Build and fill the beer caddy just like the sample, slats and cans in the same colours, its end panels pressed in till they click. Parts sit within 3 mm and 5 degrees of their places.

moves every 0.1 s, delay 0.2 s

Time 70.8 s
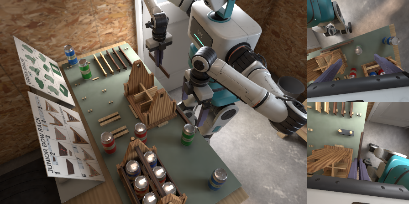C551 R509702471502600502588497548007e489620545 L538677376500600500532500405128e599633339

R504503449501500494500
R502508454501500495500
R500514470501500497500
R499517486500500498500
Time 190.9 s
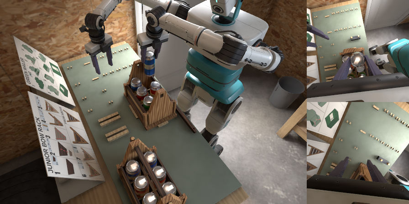C551 R438695459500600500565500576073e468624527 L495677454488596524589500545057e562613390

L500528499
L500529500
L501533499
L501536499
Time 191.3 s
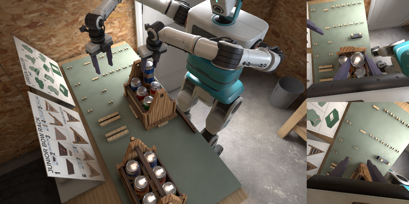C551 R438695459500600500565500576073e468624527 L494691454486596524587500549057e560617389

L501531500
L500523500
L500512500
hold
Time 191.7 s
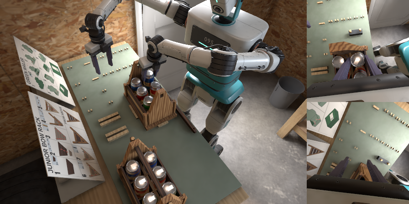C551 R438695459500600500565500576073e468624527 L495707454486596524587500549057e557623388

hold
hold
L500499498
L500500498
L500501499
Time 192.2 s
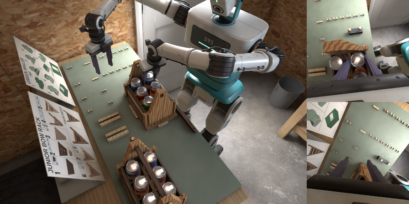C551 R438695459500600500565500576073e468624527 L495710454486596524587500549057e556625388

L500502500
hold
L500500500500500500510
L500500500500500500508
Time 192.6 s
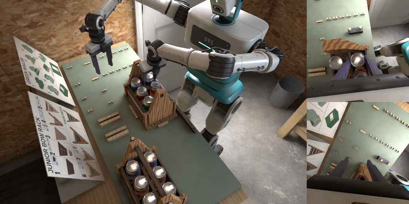C551 R438695459500600500565500576073e468624527 L495711453486596524587500549057e556625388

hold
hold
hold
hold
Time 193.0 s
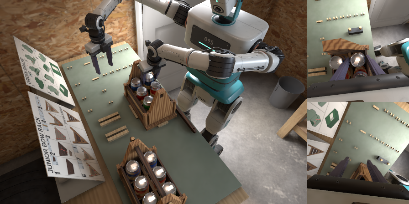C551 R438695459500600500565500576073e468624527 L495711454486596524587500549067e556625388

hold
hold
L500488500
L501474500
L502461499
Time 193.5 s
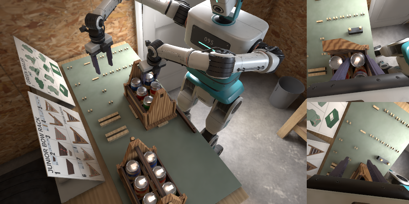C551 R438695459500600500565500576073e468624527 L495710453487596524587500549065e556625388

L506454497
L519460490498500499500e518474493
L534473484496500497500e524475487
L543492480496500497500e525483482
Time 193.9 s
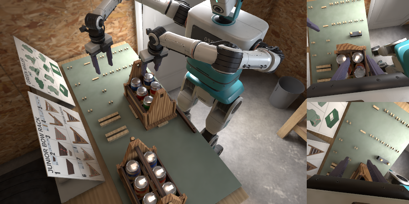C551 R438695459500600500565500576073e468624527 L497693452486596524587500549065e560618387

L546510477496500497468e526489479
L547518476495501497500
L547519476495501496500
L544521473495500496500
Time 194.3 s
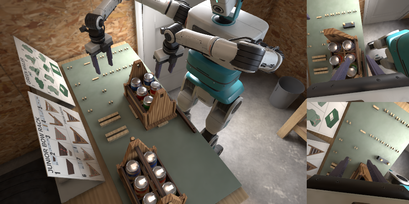C551 R438695459500600500565500576073e468624527 L516691443490598517587501549065e572610379

L540523469495500496500
L533524464495500496500
L526526460495500496500e519505484
L518530458494500497500
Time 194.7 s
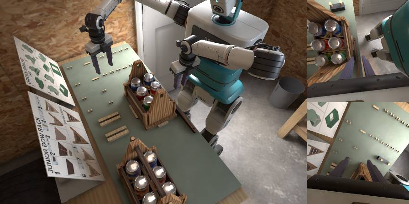C551 R438695459500600500565500576073e468624527 L534701430494599510587500549033e582609370

L512533459495500497500
L508538468496500497500
L504542479497500498500
L502536490497501499500
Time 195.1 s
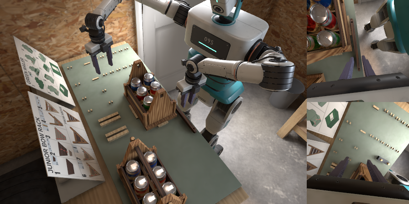C551 R438695459500600500565500576073e468624527 L542715412499600503587500549033e590613362

L501526497
L500513500
hold
L499500500
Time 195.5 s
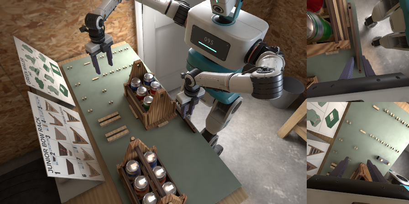C551 R438695459500600500565500576073e468624527 L543729408501600500588500548033e585621361

hold
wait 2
L500510500
L500520499e492508501
L500523499
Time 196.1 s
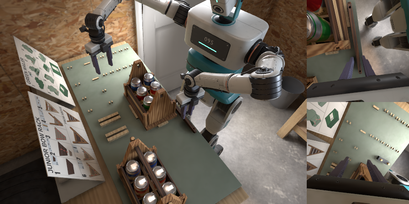C551 R438695459500600500565500576073e468624527 L542730408500600500588500548033e584621361

L500520500
L500512500
hold
hold
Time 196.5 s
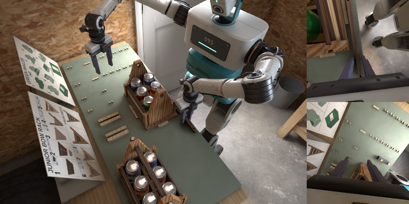C551 R438695459500600500565500576073e468624527 L542739408500600500588500548033e581626361

L500499500500500500468
hold
L500500500
hold
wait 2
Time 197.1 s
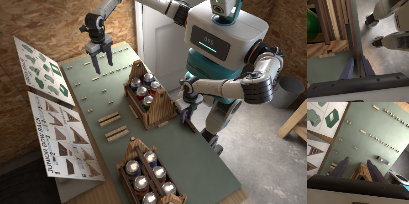C551 R438695459500600500565500576073e468624527 L542739408500600500588500548029e580627361

hold
hold
L501488500
L501475500
L500462499
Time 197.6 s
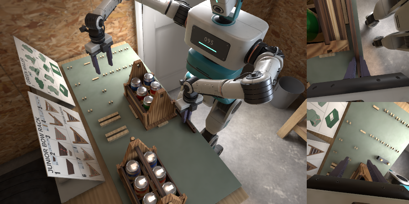C551 R438695459500600500565500576073e468624527 L543739408500600500588500548015e580627361

L501454497
L503451490e530475498
L506452483e535478496
L509456475e540486493
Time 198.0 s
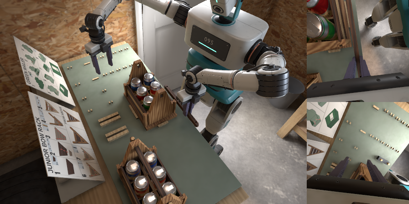C551 R438695459500600500565500576073e468624527 L543721406500600500588500548015e588618360

L510461468e542493492
L512466463e542498492
L513469460e539500494
L512471458499499500500
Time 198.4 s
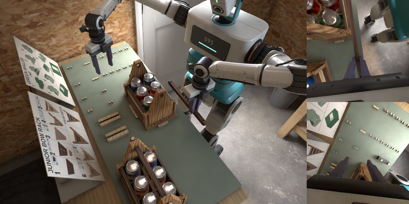C551 R438695459500600500565500576073e468624527 L547702394500600500588500548015e606611357

L510472457
L505474455
L497478454
L485486455e491500500
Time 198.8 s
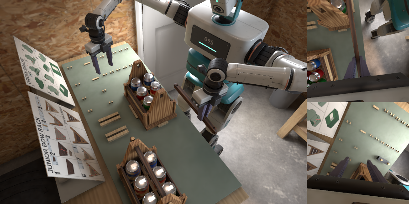C551 R438695459500600500565500576073e468624527 L552688375499600500587501549015e623613355

L475496458e478499500
L473511471
L476521486
L481516502
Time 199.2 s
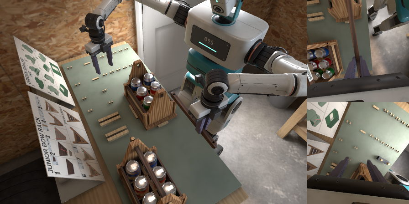C551 R438695459500600500565500576073e468624527 L544684357500600500587500549015e621614354

L486506513
L493501512500500500500
hold
hold
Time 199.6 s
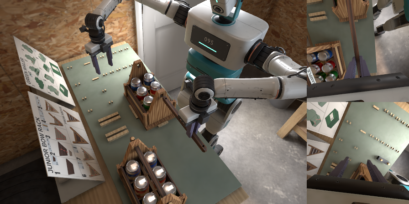C551 R438695459500600500565500576073e468624527 L537689359500600499587500549015e612615354

hold
L497500502
L495499505
L496500505
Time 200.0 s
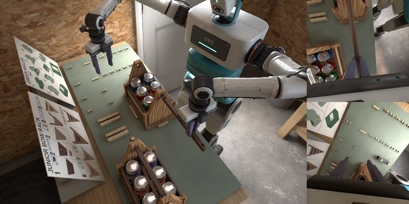C551 R438695459500600500565500576073e468624527 L537689359500600500587500549015e612615354

L498500504
L499500502
hold
hold
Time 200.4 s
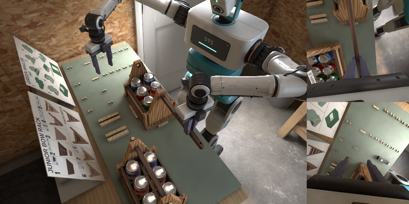C551 R438695459500600500565500576073e468624527 L535689361500600500587500549015e610615355

L499500502
L499500504
L498500504
L498500503
L499500502
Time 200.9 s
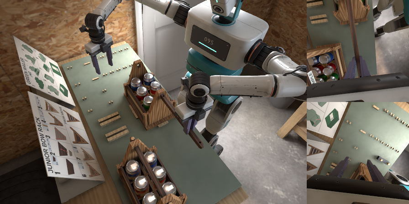C551 R438695459500600500565500576073e468624527 L535689362500600500587500549015e609615355

hold
hold
L495500509
L489500519
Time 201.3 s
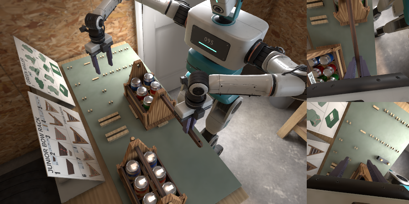C551 R438695459500600500565500576073e468624527 L534689363500600500587500549015e609615355

L484500528e481491509
L481500534
L479500536
L479500536
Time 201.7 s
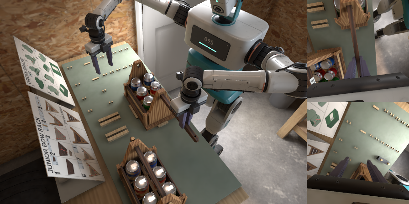C551 R438695459500600500565500576073e468624527 L530689370501600500587500549015e603613357

L479500535
L481500534
L485500528e480495515
L489501520
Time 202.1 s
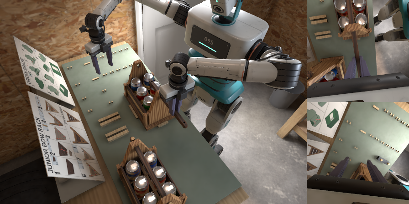C551 R438695459500600500565500576073e468624527 L521689386501600499587500549015e591610363

L494500510
hold
L500500500
hold
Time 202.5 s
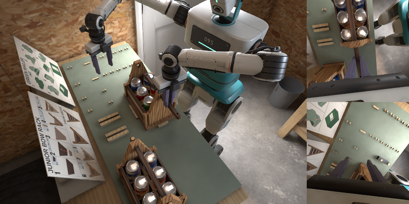C551 R438695459500600500565500576073e468624527 L516690396500600500587500549015e585609368

L500500500500500500512
hold
hold
hold
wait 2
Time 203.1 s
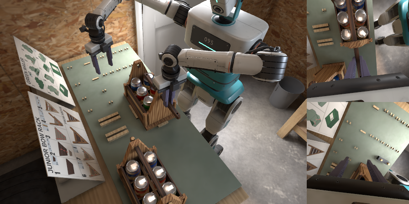C551 R438695459500600500565500576073e468624527 L516690396500600500587500549018e585609368

L501500498
L505500490
L511500481
L515500475
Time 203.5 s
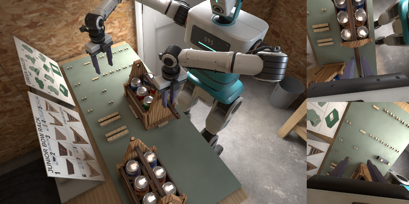C551 R438695459500600500565500576073e468624527 L517690395500600500587500549027e585609368

L516500473
L514500476
L511500481
L506500488
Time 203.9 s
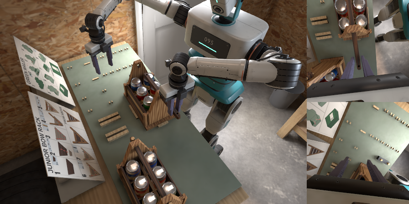C551 R438695459500600500565500576073e468624527 L523690384500600500587500549027e593611362

L503500494
hold
hold
L500500500500500500473
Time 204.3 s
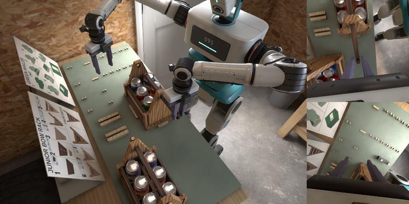C551 R438695459500600500565500576073e468624527 L525690379500600500587500549027e597612360

hold
hold
hold
hold
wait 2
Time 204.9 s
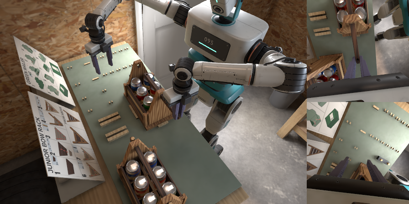C551 R438695459500600500565500576073e468624527 L525690379500600500587500549016e597612360

hold
L493500512
L487500523e482493511
L484500527
L485500526
L490500519500500500500
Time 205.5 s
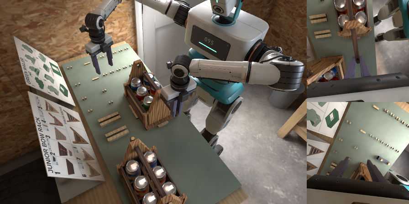C551 R438694459500600500565500576073e468624527 L523690384500600500587500549016e593610362

L494500511
L496501507
L497501505
hold
